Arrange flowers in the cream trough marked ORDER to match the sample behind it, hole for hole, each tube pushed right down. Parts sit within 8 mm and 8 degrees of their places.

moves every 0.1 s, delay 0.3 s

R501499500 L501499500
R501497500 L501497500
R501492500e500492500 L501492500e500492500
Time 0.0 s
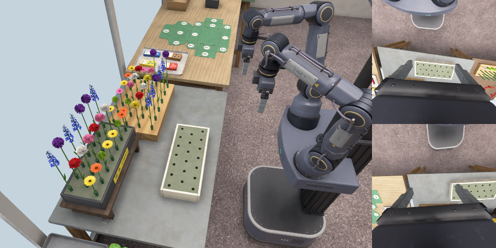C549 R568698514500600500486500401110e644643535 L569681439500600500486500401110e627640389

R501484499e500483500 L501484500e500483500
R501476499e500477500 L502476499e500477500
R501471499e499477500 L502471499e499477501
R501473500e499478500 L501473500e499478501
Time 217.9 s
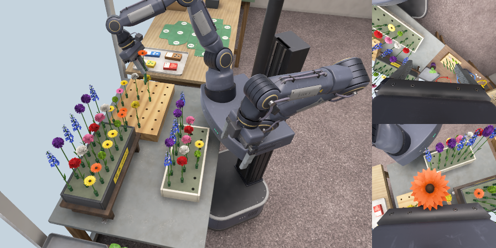C549 R458693496547586481462501407013e500621533 L535672373483598493536500407110e616626407

R545499453500477500500
R544504452500477500500
R543508453500477500500
R541512454500475499500
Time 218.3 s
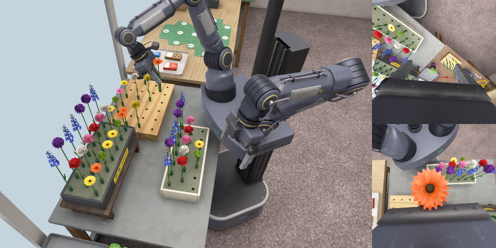C549 R475691477551586495491500400013e504619527 L535672373483598493536500407110e616626407

R539517454499474499500
R536523455499472500500
R534529455499471500500
R529534458499470500500
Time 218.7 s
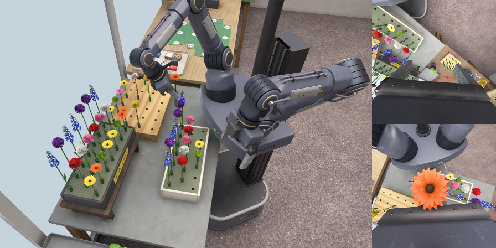C549 R493694456550586514525501403013e504621512 L535672373483598493536500407110e616626407

R525540459499467500500
R519544463500465500500
R513544468500466500500
R508544473499465500500
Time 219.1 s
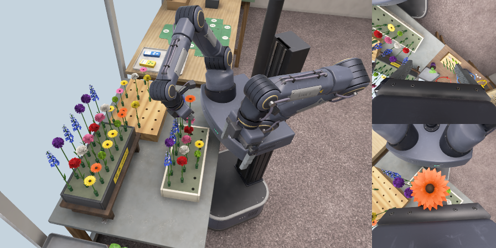C549 R506705437540586532562500422013e504629490 L535672373483598493537500407110e616626407

R503542478499465500500
R501541482499465500500
R498538486499465500500
R497536489499464500500
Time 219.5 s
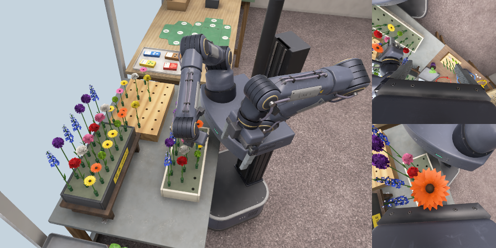C549 R512724423520585548592500461013e508645468 L535672373483598493537500407110e616626407

R496535491499464500500
R496534493499466500500
R496534494500469501500
R497531496500475501500
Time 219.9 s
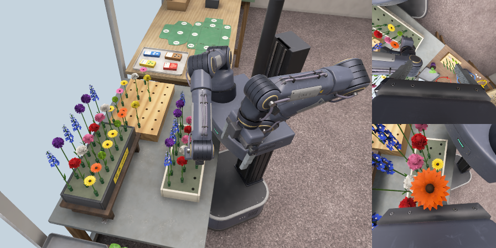C549 R512740416495585552599500510013e515657457 L535672373483598493536500407110e616626407

R498523498499485500500
R498514500499492500500
R500506501
hold
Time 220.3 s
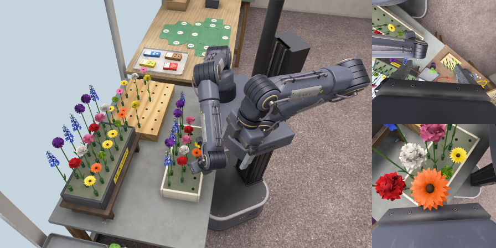C549 R510754413473585545586500551013e520662453 L535672373483598493536500407110e616626407

hold
hold
hold
R500499502
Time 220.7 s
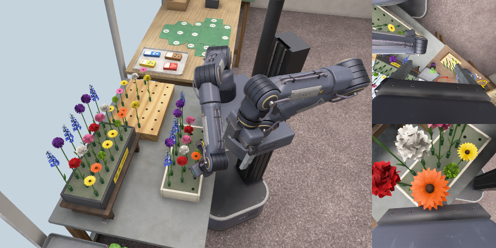C549 R510758413470585542582500557013e520664452 L535672373483598493536500407110e616626407

R500499503
hold
hold
hold
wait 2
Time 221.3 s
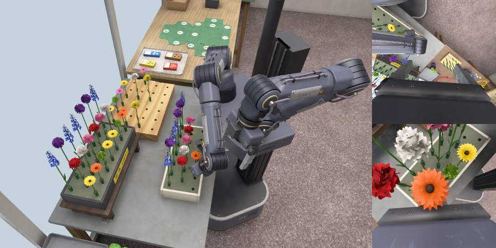C549 R510758413470585542582500557013e520663453 L535672373483598493536500407110e616626407

hold
R500502501
R500506501
R499512501501500500500
R500516501
R500512502
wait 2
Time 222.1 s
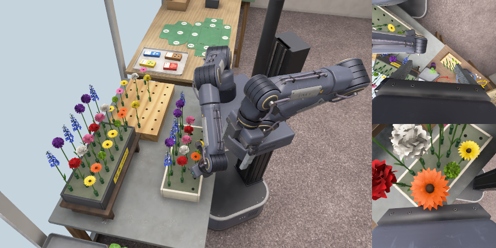C549 R509760413470585543582500557013e520665452 L535672373483598493536500407110e616626407

hold
hold
R501495501
R501490501
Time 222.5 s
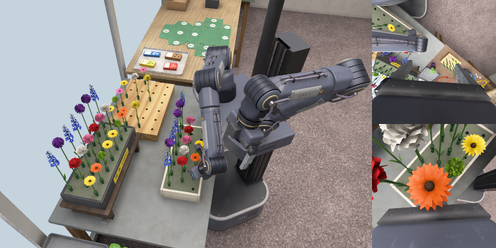C549 R509763413470585543582500557013e520667451 L535672373483598493536500407110e616626407

R500488501
R500490501
hold
hold
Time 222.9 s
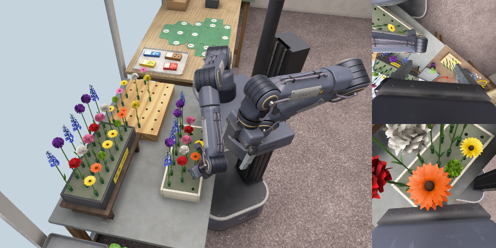C549 R509761413470585543582500557013e520665452 L535672373483598493536500407110e616626407

R501499501
hold
hold
hold
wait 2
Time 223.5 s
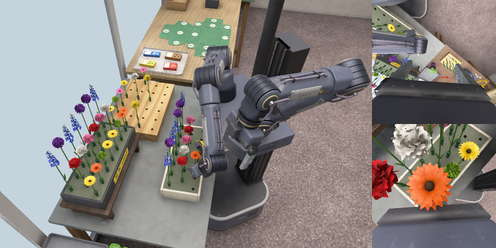C549 R509759413470585543582500557013e520665452 L535672373483598493536500407110e616626407

hold
R500502503501500500500
R501505504503500500500
R501512504
R501516502
R500511501
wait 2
